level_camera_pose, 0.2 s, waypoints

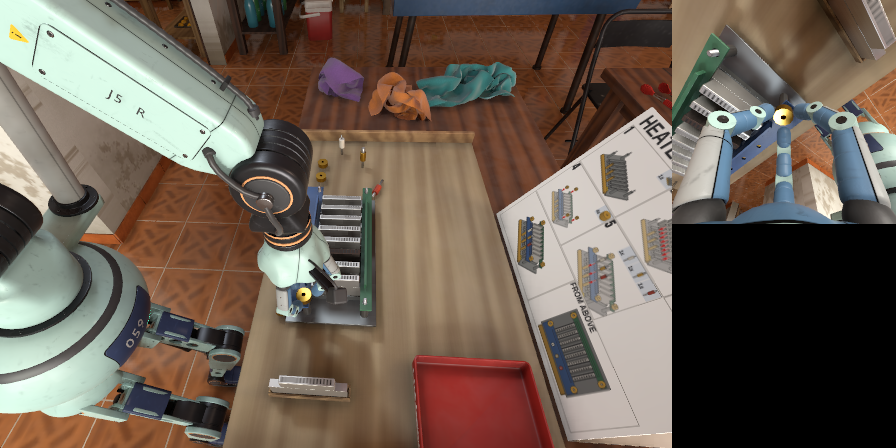R -68 469 250, 0 100 -1, -98 0 -18, 27, tips 0 -21 146, 18 11 147, -19 11 147. Base. Camera 566, -3 77 64, 100 3 0
R483617312500600499402500482027t500500500i500500500m500500500 B500500500

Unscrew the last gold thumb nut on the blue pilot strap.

R483618312500600499401500486026
